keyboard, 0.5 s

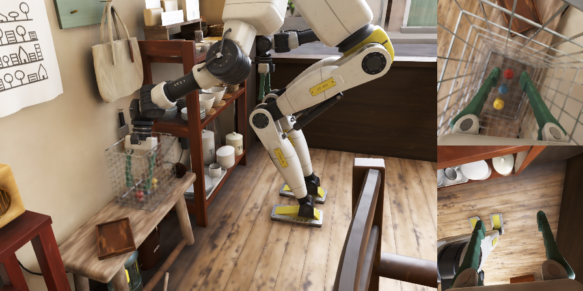R 217 486 1664, 0 100 0, 36 0 93, 124. L -294 579 969, -12 93 -36, -98 -5 19, 49. Camera 951, -2 42 91, 100 4 0

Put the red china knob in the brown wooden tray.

L> a1 f30 s2 x37
